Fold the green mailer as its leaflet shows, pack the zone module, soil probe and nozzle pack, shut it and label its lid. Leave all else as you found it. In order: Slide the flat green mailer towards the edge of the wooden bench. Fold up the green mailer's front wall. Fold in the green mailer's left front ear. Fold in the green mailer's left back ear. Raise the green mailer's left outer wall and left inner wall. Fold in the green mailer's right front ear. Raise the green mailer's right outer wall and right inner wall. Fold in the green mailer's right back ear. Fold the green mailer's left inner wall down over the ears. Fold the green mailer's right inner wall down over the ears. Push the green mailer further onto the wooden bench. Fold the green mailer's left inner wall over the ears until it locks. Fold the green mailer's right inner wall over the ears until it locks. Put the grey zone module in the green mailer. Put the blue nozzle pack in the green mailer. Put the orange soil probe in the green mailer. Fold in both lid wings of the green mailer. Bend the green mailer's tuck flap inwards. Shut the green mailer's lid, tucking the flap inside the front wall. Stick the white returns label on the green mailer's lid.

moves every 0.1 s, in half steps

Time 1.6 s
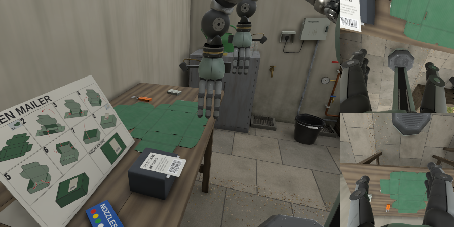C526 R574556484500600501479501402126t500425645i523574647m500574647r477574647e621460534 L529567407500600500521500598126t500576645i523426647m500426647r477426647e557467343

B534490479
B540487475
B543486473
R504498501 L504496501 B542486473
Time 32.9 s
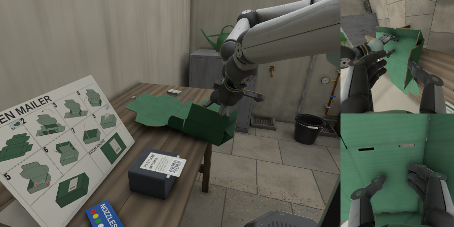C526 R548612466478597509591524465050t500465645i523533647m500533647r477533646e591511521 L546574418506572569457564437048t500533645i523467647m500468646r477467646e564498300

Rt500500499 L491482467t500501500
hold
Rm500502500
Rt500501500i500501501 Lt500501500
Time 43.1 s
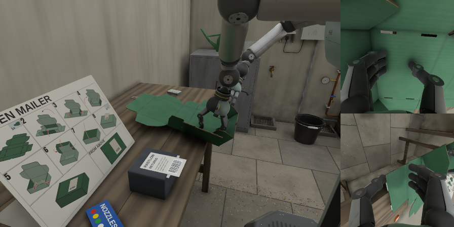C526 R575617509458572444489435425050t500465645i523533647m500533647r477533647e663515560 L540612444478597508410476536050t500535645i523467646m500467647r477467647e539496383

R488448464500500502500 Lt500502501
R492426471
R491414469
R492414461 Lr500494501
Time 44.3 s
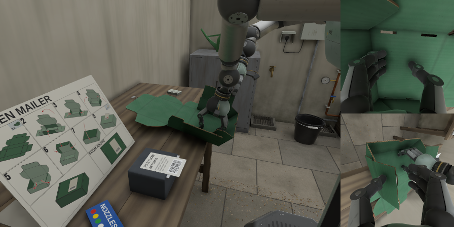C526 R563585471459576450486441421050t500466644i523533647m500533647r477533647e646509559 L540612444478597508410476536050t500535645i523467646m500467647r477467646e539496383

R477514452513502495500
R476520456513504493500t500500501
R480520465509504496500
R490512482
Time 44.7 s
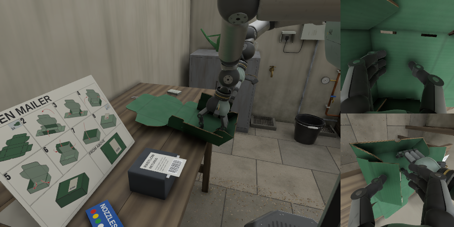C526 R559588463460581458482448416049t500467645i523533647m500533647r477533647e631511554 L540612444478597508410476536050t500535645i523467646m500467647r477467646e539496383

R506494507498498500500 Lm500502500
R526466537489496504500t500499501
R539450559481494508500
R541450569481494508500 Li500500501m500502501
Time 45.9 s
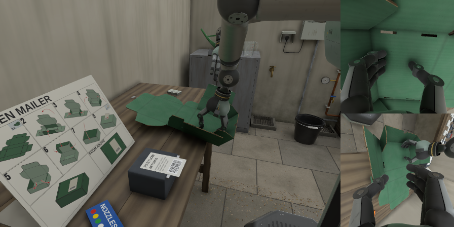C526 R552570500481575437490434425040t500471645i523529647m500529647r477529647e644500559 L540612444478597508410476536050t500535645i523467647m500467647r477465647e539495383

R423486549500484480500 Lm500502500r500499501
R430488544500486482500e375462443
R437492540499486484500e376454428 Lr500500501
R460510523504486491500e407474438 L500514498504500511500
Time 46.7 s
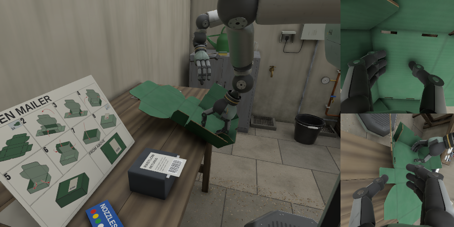C526 R541579508505580440504440420040t500470645i523528647m500528647r477528647e610494542 L542612444457589516418454533050t500536645i523467646m500468647r477466647e539498385

R492554493514484509500 L499514496511498532500r500502500e508552521
R483552497514486509500 L497514497511498532500t500499500
R484552501514488509500 L497514497511498532500m500499500
R488534501509492506500 L496512499509498525500t500498500
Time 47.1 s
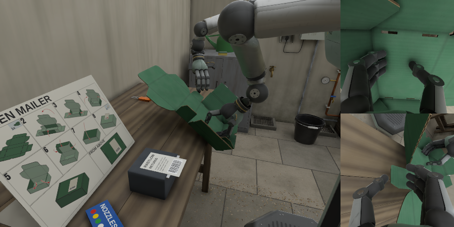C526 R538590508505586449515448416040t500470645i523528647m500528647r477528647e605497539 L543612443440577522429436529050t500536645i523467646m500468646r477466647e542508391

R496512499505496503500
hold
Lt500497500r500502500
R498500498t500501500i500499500m500499500r500499500 Li500498501m500498500
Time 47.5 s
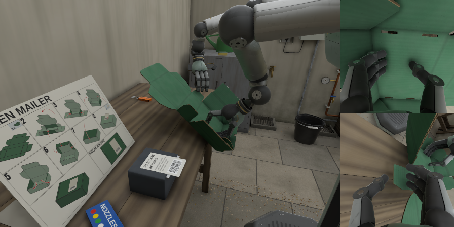C526 R537591508505587450518450415040t500470645i523528647m500528647r477528647e605497538 L543613443437574523431433528050t500536645i523467646m500468646r477466646e542510393

R491502486
R481502467500500498500t500505499i500497499m500497499r500497499 Lt500496500m500497501r500503501
R481496459503502493500t500502500i500498500m500498500r500498500
R490490461506506491500i500499500m500499500r500499500
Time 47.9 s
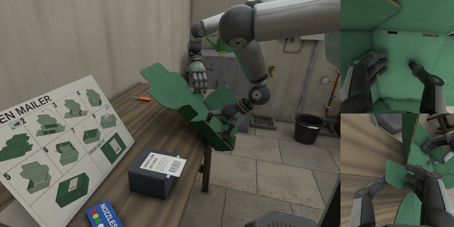C526 R534591501507587451515451414036t500473644i523526646m500526646r477526646e601498534 L543613443437574523431433527051t500536645i523467646m500468646r477466647e542510393

R499482467514510487500t500509498i500495499m500495499r500495499 L490508500500500502500t500496500
R509476474519512484500t500515495i500492498m500492498r500492498
R509478474521514481500t500516495i500492498m500492498r500492498 Lt500496500i500499501r500504500
R505484474522516479500t500516494i500493498m500493498r500493498 Lt500496500
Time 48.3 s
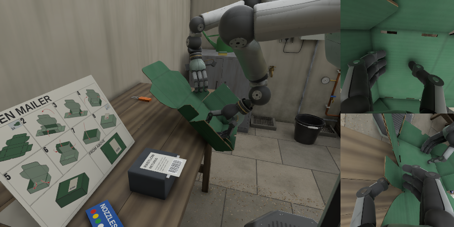C526 R536587496514592463500462407017t500484641i523519645m500519645r477519645e597494530 L543612443436573524432432528050t500535645i523466647m500467647r477466647e542510393

R499490476523518481500t500509497i500497499m500497499r500497499e465476452 L490510500500498500500r500505500
R496492480521518483500t500508496i500497499m500497499r500497499e467476452
R496494482521518483500t500506498e467484450 Lm500498500
R497496484521518483500t500510497i500492499m500492499r500492499e468486445
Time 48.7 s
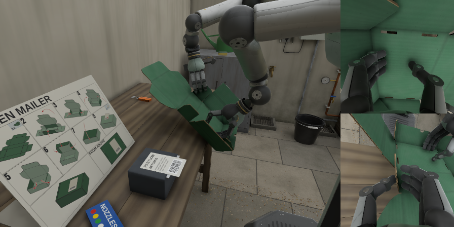C526 R535585493522595476483479404006t500491639i523515643m500515644r477515643e590490520 L543612443436574523432432528051t500535645i523467647m500467647r477466647e543510393

R497498484517518486500e473490449 Li500500501r500506499
R496498489516516490500t500507498i500493499m500493499r500493499e478494456
R496500491515512493500t500508497i500494499m500495499e482498463 Lt500495499
R498500492511510494500e487494470 Lr500499500
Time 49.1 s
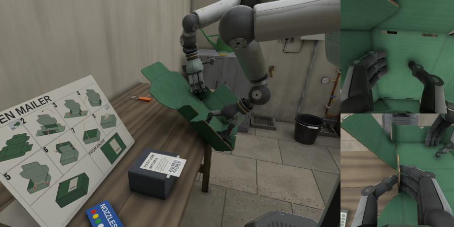C526 R535585491526595484471492405000t500494639i523511644m500510644r477509643e585488511 L543613443436574523432432528051t500535645i523467647m500466646r477471646e543510393

R499500494509510496500t500510496i500493498m500494499r500496500e490496473 Lr500497500
R499500494509510496500i500492498r500495500 Lm500500501r500496501
R499500496507506496500t500511495m500493498r500495499 Lt500496500
Rt500512495i500491498m500493498r500494498 Lr500498500
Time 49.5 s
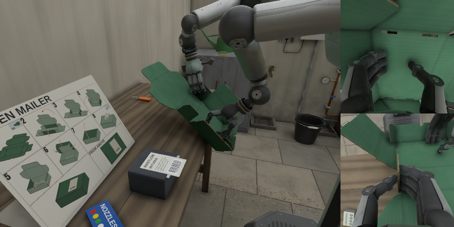C526 R535584490528595488465498406000t500494640i523511645m500510644r477509644e584487507 L543613443436574523432433528050t500534645i523467647m500466647r477469647e543510393

R500502498t500512494i500491497m500493498r500494498 Lr500498500
Rt500513494m500492498 Lr500498500
Ri500491496m500492497r500493498 Lm500501500
Li500500501
hold
R500508498503500505500t500514493i500490497m500491497 L488508501498500492500
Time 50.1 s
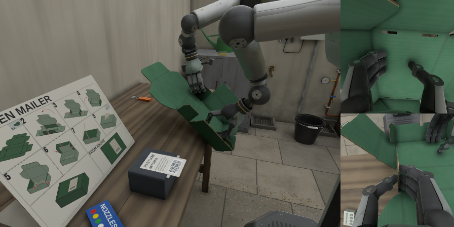C526 R534584490528595488465498406000t500494641i523510645m500509645r477508645e583487506 L543613443437574523431433528050t500534645i523467647m500466647r477467646e543510393

R498516498507502513500 L484506501493500479500
R498522498510502516500 L482506502492500471500t500497500i500500501
R497526497510502516500e514498530 L482506502491500469500
R501526494510504518500 L482506502491500469500
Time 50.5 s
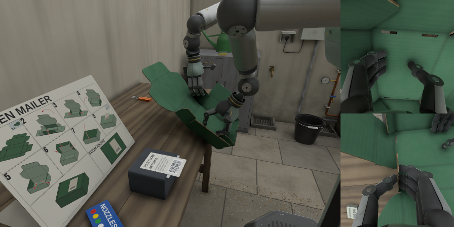C526 R533589490515599495463501407000t500494641i523510646m500509645r477508645e587486513 L542612444454587516419451532049t500533645i523466647m500466647r477467646e540502386

R503528493510502520500 L482508502491498469500
R505530493508502521500 L484508501491498469500m500502500
R509532492508502521500 L484510501491500469500t500499501r500501500
R510534492511502522500 L486510501491500469500t500500501
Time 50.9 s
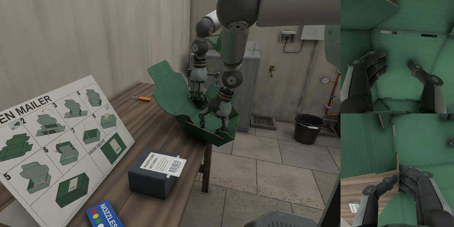C526 R533594490500600502460502408000t500494641i523510646m500509645r477508645e590487520 L540612444476597509410474535048t500532645i523465647m500466647r477467646e538499381

R510536492511502522500 L486510501491500469500i500502500
R512536491509500523500 L486510501491500469500t500501500i500503500
R516536490509500525500t500515492i500491496m500492497 L488510501492498471500t500502500
R518530490510500527500 L492510500494498481500m500503500
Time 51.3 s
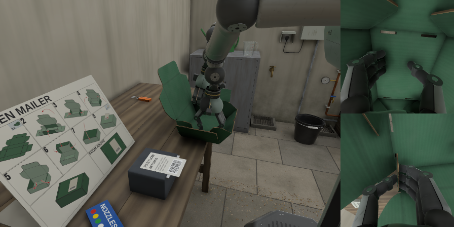C526 R535601489482598509459502409000t500494641i523510646m500509645r477508645e593490524 L539612445499600501407499536049t500533645i523465647m500466646r477467646e538500381

R519520492510498527500 L496508499498500492500t500503500i500504500
R519516492510498527500e503504505 L498508498t500502500
R519518492509500525500e500510502 Li500504500
R519520492512500526500e495520497
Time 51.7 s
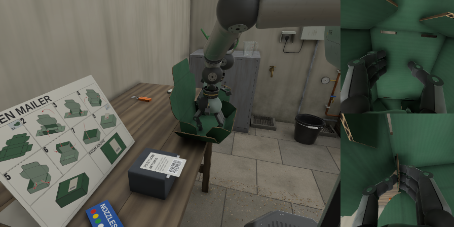C526 R538603488463592517459500409000t500494641i523510645m500509645r477508645e595491527 L539612445501600500407501536048t500533645i523467646m500468646r477468646e538500382

R517522492512500526500 L498506498t500503501i500504501m500501501
R513518493506500519500
hold
Lr500499500
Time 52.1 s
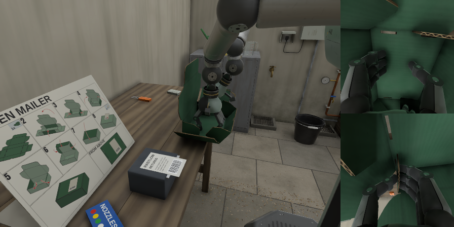C526 R540605487453586520459499409000t500494641i523510646m500509645r477508645e594494526 L539612445501600500407501536049t500535645i523467647m500468647r477467646e538500382

Lt500502500
hold
L492488500t500506500i500499500m500496500r500496500
L482460504500502502500t500510500i500495500m500491500r500493500e498468498
L482432500504502501500t500510499i500489499m500488499r500490500e495452478
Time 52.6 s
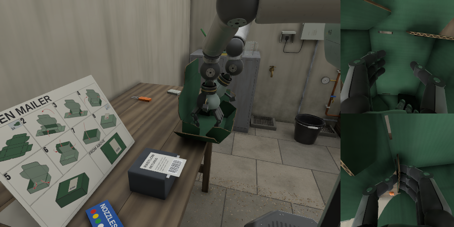C526 R540605487453586520459499409000t500494641i523511646m500509645r477507644e594494526 L536606445500600500407500537060t500541645i523465647m500463647r477463646e538497382

R502508500502500500500 L485420489510502498500t500510499i500487499m500488499r500489500e494450450
L487420470515500495500t500510500i500487500m500489500r500489500e493456420
L490422453521498493500t500511500i500487500m500489500r500488500e497462390
Rt500515492i500489496r500495499 L496442431523494495500t500512500i500488500m500489500r500488500
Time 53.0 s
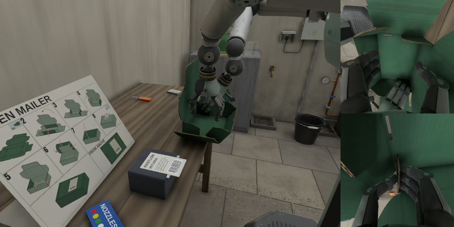C526 R540605487453586521459500409000t500494641i523511646m500509645r477507644e594494526 L534589438503599514407498536086t500552645i523449647m500449647r477449647e537487365

R500508500 L502470414524490499500t500512500i500488500m500488500r500488500
L506488401527488500500t500512500i500488500m500488500r500489500
L507494396527488502500t500512500i500489500m500488500r500489500
L507498396525486503500t500510501i500489500m500489500r500490500
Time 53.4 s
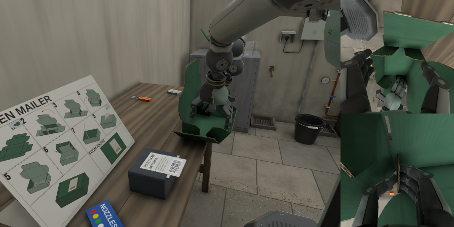C526 R540605487453586521459500409000t500494641i523511646m500509645r477507645e594494526 L534586417500594533404491526115t500566645i523434647m500434647r477434647e544489329

L507500396525486503500t500510500i500490499m500492500r500493500e587530351
L501504408527490500500m500494500r500494500e595532369
L494512424530496498500t500505500i500497500r500496500e591532399
L490526441532500495500t500503500
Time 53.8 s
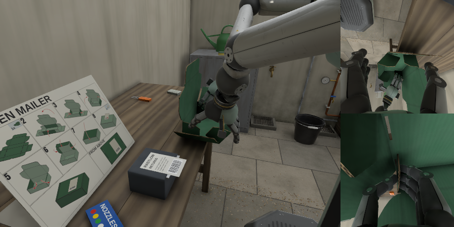C526 R540605487453586521459500409000t500494641i523511646m500509645r477507645e594494526 L533588398498585552402487518126t500575645i523426646m500426647r477426647e564496300

L487536456534502495500
L487552470534504495500
L492562483534504495500
L504542511524502497500
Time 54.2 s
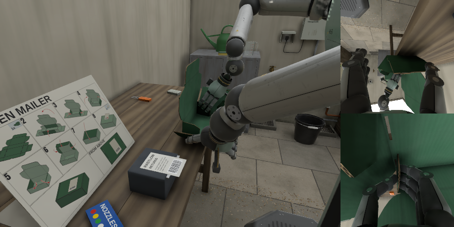C526 R540605487453586521459500409000t500494641i523511646m500509645r477507645e594494526 L531600392503570572402487517126t500576645i523426647m500426647r477426647e571502294

L517506543
L526484564495498503500
L529480568486496509500
L530482563477492515500
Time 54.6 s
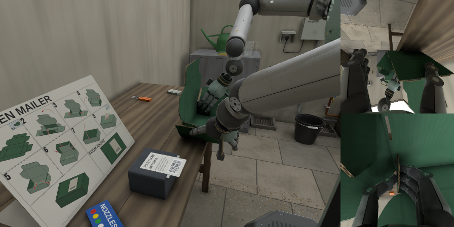C526 R540605487453586521459500409000t500494641i523511646m500509645r477507645e594494526 L536597405499573568403483516126t500576645i523426647m500426647r477426647e567504297

L529484561471490518500
L527488560469490519500
L522494555469492519500
L517498554469490517500
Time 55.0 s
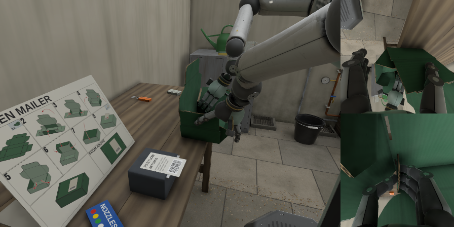C526 R540605487453586521459500409000t500494641i523511646m500509645r477507645e594494526 L542595417483585549405473514126t500576645i523426647m500426647r477426647e555502310

L515502550468488513500t500499500
L508502549469482509500
R500508502 L500500549474476503500
L496500548475472499500
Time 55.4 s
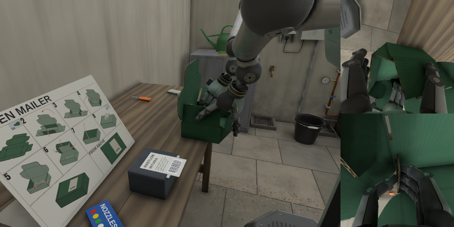C526 R540605487453586521459500409000t500494641i523511646m500509645r477507645e594494526 L543596427473592527405470505126t500575645i523426647m500426647r477426647e540499340

L495500544475470497500t500500499e472470657
L497500544477468497500e488470648
L497500542479470496500e501476631
Ri500488495r500497499 L497502544480480492500t500498501e509484609
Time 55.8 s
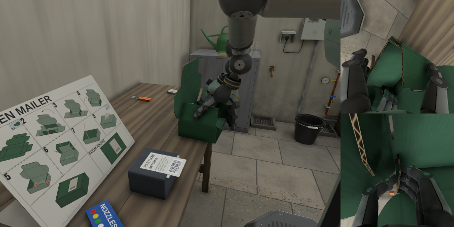C526 R540605487453586521459500409000t500494641i523511646m500509645r477507645e594494526 L542596434470595507405471489126t500578643i523426647m500426647r477425646e537493370

L499504545483492487500t500497502r500501500e511486581
R503508497500498498500 L500510539488506482500t500496502e509494551
L498512537495520477500t500495503e504500520
L494518528500524471500t500494503e500512500
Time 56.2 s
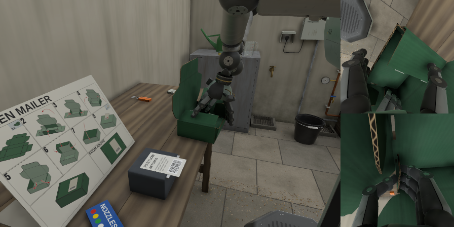C526 R540605487453586521459499409000t500494641i523511646m500509645r477507645e594494526 L542598443483599499402483495126t500580643i523426647m500426647r477426646e539491382

L492522520501522467500t500493504e495520487
L494526509500518463500t500492504
L499530496498514462500t500492504
L513528477497518468500t500493503r500501501
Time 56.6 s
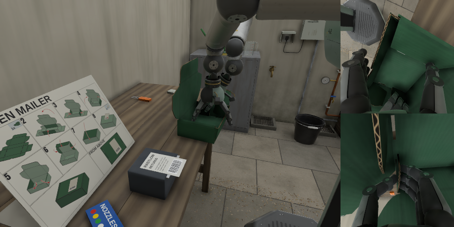C526 R540605488453586520459499409000t500494641i523511646m500509645r477507645e594494527 L541602445505600499401506508126t500577645i523426647m500426647r477426646e538495381

L528524457495526475500
L532530450493526479500t500492503
Ri500489495m500492497r500494498 L527534455494518481500t500490504
L518542461495510485500
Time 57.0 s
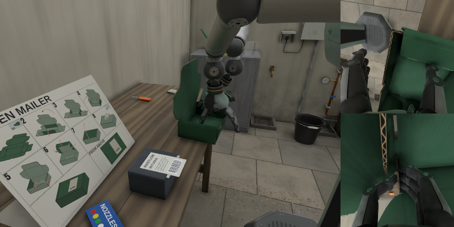C526 R540605487453586520460499409000t500494641i523509645m500509646r477510646e594494526 L548608438515599493405516527126t500574646i523426647m500426647r477426647e538497379

Rr500492497 L504538479498506490500t500491503
L501528485t500495501
L501522487499498494500
Lt500497501
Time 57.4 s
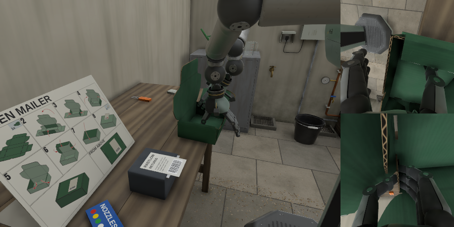C526 R540605487452586520460499408000t500494641i523509645m500509646r477510646e594494526 L548610437513599494405514529126t500573646i523426647m500426647r477426647e538499378

Lt500497501
Rt500514492i500491496m500493497r500493497 Lt500498501
Rt500506497i500496499m500497499r500497499
Rt500499500i500501500m500500501r500500501 Lt500499501
R502506500m500501500r500501500 Lt500499500
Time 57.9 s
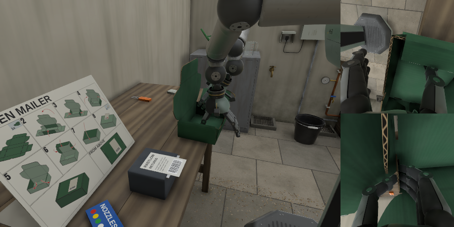C526 R540605487453586520460499408000t500493641i523510646m500511646r477511647e594494526 L548610437513599495405514529126t500573646i523426647m500426647r477426647e538499378

R502506500t500499500 Lt500499500
Ri500501500m500501499r500501499 Lt500501500
Rt500499500 Lt500501500
R502496498i500501500 Lt500501500
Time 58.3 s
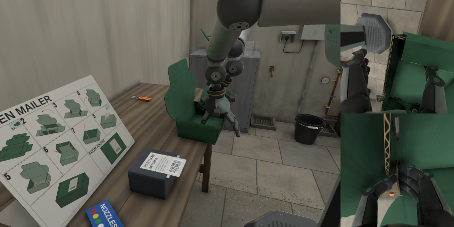C526 R540605487453586520460500408002t500492641i523511646m500512646r477512646e594494526 L548610437513599494405514529126t500573646i523426647m500426647r477426647e538499378

R502492498 Lt500502500
R507472496t500496500i500504500m500504500r500504500
R515448493t500492502i500505501m500505501r500505501 Lt500502499
R520438496502496502500t500489503i500505501m500505501r500505501 Lt500502499
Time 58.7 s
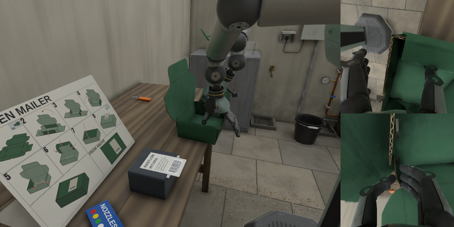C526 R543598486453586520460500408011t500486643i523515646m500515646r477515646e595491527 L548610437513599494405514529126t500574646i523426647m500426647r477426647e538499378

R523442503503488503500t500490503i500502501m500502501r500502501e523456520
R522454518505480505500t500492501i500505500m500504500r500504500 Lt500502499
R521466530506472507500t500492501i500507500m500507500r500507500e563486564 Lt500502499
R520474537506466511500t500491500i500510500m500510500r500510500e588516588
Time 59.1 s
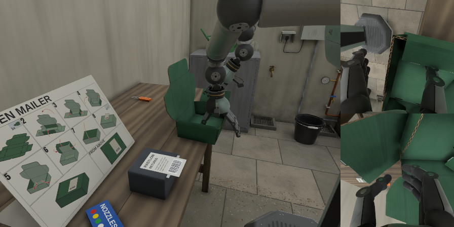C526 R548588491446583514477502403026t500477645i523521647m500521646r477521647e604483536 L548610437513599494406514529126t500576645i523426647m500426647r477426647e538499378

R521476541508464510500t500489500i500511500m500512500r500511500e607524590
R523476540508464510500t500488500i500512500m500512500r500512500e620534585
R520474539506464511500t500490500i500511500m500511500r500510500e631536577
R520474539508464510500r500507500e636538561
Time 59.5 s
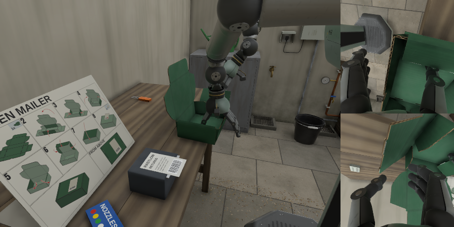C526 R553583499437578503503506400052t500465645i523534647m500534646r477534647e630490554 L548610437513599494405514529126t500576645i523426647m500426647r477426647e538499378

R518472539508464510500e630528544
R518474539508464510500e621520530
R520474537508464510500
R520474537508464510500
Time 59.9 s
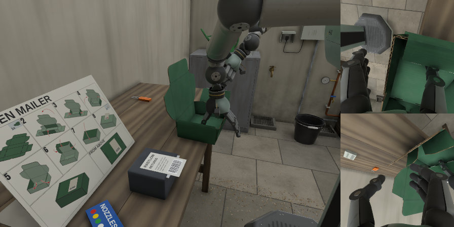C526 R557577508433573490529513405056t500463645i523536647m500536646r477536647e657495561 L548610437513599494405514529126t500576645i523426647m500426647r477426647e538499378

R518476537508464510500 Lt500501499
R516490536508464510500
R513506530508464510500
R510518529508466510500
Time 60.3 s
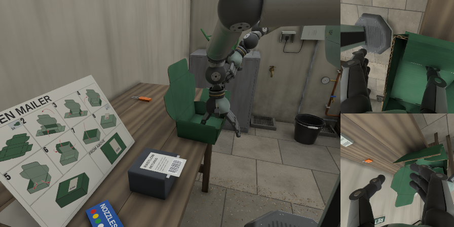C526 R561576515432569475552522417056t500463645i523536647m500536646r477536647e674498561 L548610437513599494405514529126t500576644i523426647m500426647r477426647e538499378

R510524527508466510500
R509528525508466509500
R509532525506468509500 Lt500500501
R509548525506478507500
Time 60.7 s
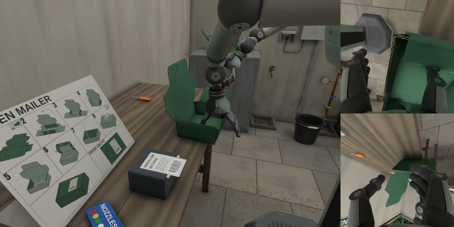C526 R563581520434566463567529432056t500463645i523536647m500536646r477536647e677500560 L548610437513599494405514529126t500577644i523426647m500426647r477426647e538499378

R509564525503490503500
R506552517
R501520506 Lt500499500
R500502498
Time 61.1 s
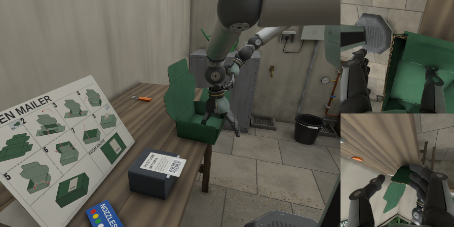C526 R565591525435565461570531435056t500463645i523536647m500536646r477536647e675502561 L548610437513599494405514529126t500576645i523426647m500426647r477426647e538499378

hold
hold
hold
R485494466502500498500e484506499
R472490434505500497500e460508502
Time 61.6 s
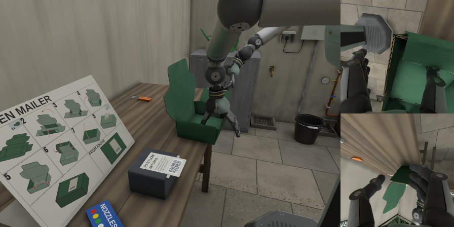C526 R563591522435566461570531435056t500463645i523536647m500536646r477536647e673502561 L548610437513599494405514529126t500577644i523426647m500426647r477426647e538499378

R469488429512502491500e446498503
R470480435520506488500e437488503
R475474440525508482500e422480500
R478472443528508480500e400470493 Lt500498501
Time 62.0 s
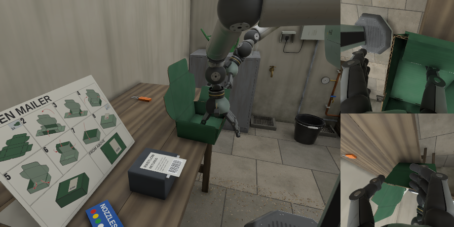C526 R557587508441576473571533437056t500463645i523536647m500536646r477536647e659500561 L548610437513599494405514529126t500576645i523426647m500426647r477426647e538499378

R476476444528510480500e375460481
R473478438528514480500
R472480434528516480500
R471482432527516482500
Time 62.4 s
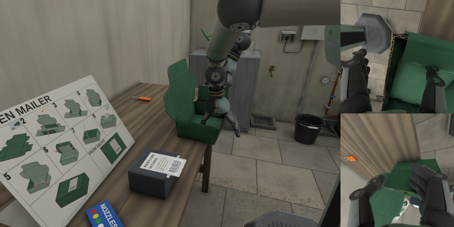C526 R552582496451587495570535438056t500463645i523536647m500536646r477536647e629490554 L548610437513599494405514529126t500576645i523426647m500426647r477426647e538499378

R471490432524518487500r500501500 Lt500498501
R473500432518520490500
R474514434512518491500e393488398
R475526438509512492500 Lt500498501
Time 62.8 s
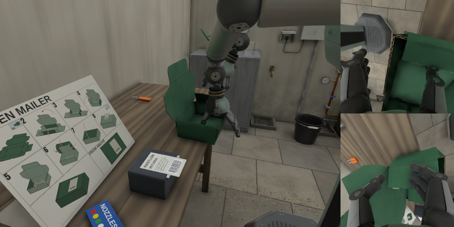C526 R546582483459590513565539435056t500463645i523536647m500536646r477536646e601485533 L548610437513599494405514529126t500576645i523426647m500426647r477426647e538499378

R478538445505508495500r500502500
R482548453503504497500
R483554461503496497500
R486556470505488497500r500503500
